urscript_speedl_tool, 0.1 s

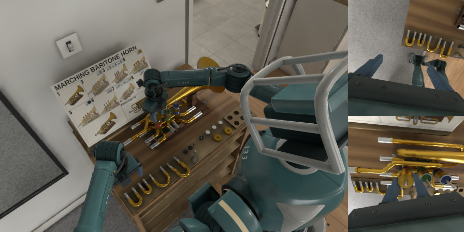R -97 855 655, 0 100 0, 54 0 84, 37. L -184 790 327, 0 100 1, 77 0 64, 110. Base. Camera 1037, -2 80 60, 100 3 0

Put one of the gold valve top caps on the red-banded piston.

speedl(in_tool([0.000, -0.001, 0.018, 0.00, 0.00, 0.00]), a=5) # right
rq_move(184) # right
speedl(in_tool([0.000, 0.000, 0.000, 0.00, 0.00, 0.00]), a=5) # left
rq_move(0) # left
set_base([0.000, 0.000, 0.00])
